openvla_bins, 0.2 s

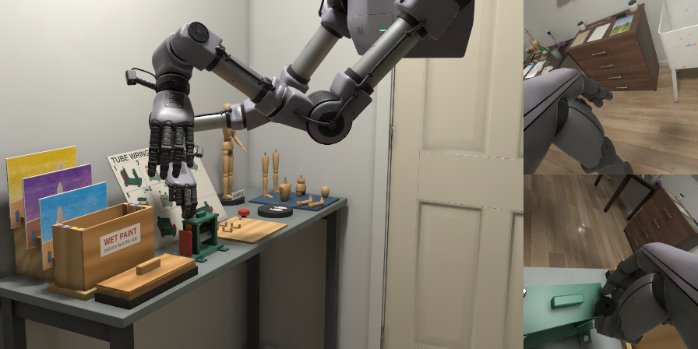R -208 103 1884, -2 98 20, 37 19 -91, 28, tips 15 25 124, 22 68 125, 5 68 125, -11 40 66, -27 38 59. L -191 -18 1246, -12 98 18, -15 -19 97, 96, tips 15 12 123, 26 -105 124, 5 -106 125, -16 -106 122, -40 -102 103. Base. Camera 601, 0 -98 -20

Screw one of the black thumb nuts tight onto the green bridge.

128 129 128 128 72 116 76 128 128 128 128 128 128 128 128 128 128 128 128 128 128 128 128 128 128 128 128 128 255 128 128 128 128 128 128 128 128 128 128 128 128 128 128 128 128 128 128
